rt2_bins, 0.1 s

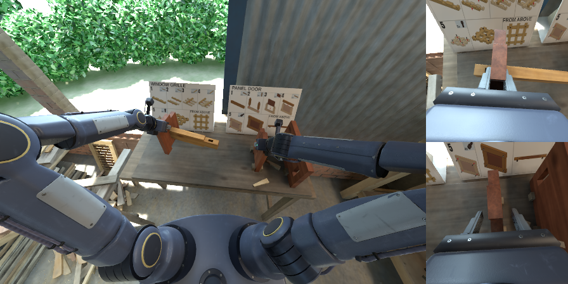R 454 -254 179, 61 -8 -79, -13 -99 0, 64. L 556 222 214, 61 -20 -76, -32 -95 0, 24. Base. Camera 49 -2 718, 62 -1 -78, -2 -100 0

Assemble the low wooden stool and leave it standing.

0 129 128 126 128 127 128 199 128 128 128 128 128 128 254 128 128 128
